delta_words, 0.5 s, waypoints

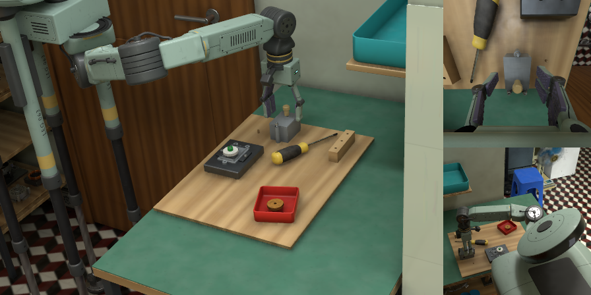R 54 928 1665, 0 100 0, -85 0 53, 72. Base. Camera 1008, -6 52 85, 99 11 0

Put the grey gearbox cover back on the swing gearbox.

R down 38 tipaway 0 B500500500
